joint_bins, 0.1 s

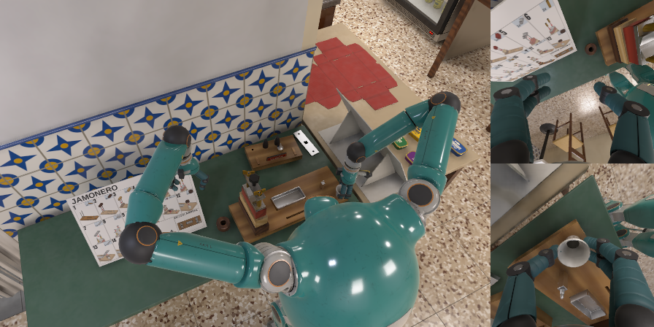R joints 104 74 -123 134 -102 49 108, 294 -243 68, -3 4 -100, -87 49 5, 33, tips 0 -25 145, 12 24 147, -12 26 146. L joints 141 89 -121 109 -61 85 -82, 391 331 342, 0 0 -100, -49 -87 0, 66, tips 0 42 145, 12 -41 147, -12 -42 147. Torso joints 482. Base. Camera -244 409 1336, 53 -23 -82, -41 -91 -1

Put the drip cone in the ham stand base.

129 128 127 128 128 127 128 37 128 128 128 128 128 128 128 128 128 128 128 128 128 128 128 128 134 128 128 128 128 128 128 128 128 128 128 128 128 128
